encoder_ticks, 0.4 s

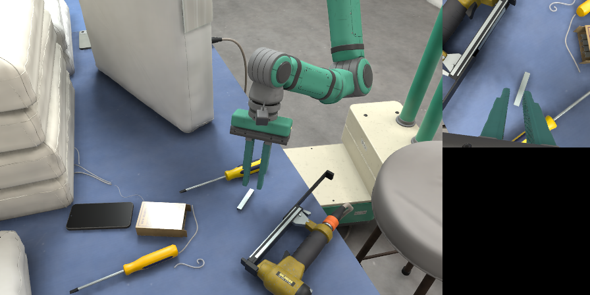R joints -107 31 61 110 -22 -107 -30, 343 517 58, 14 29 -95, 91 -42 0, 23. Camera 485 1129 755, -8 -72 -68, -99 12 -1
832,2406,2742,3305,1796,835,1710,23

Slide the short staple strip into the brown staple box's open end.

782,2387,2771,3333,1758,847,1840,23
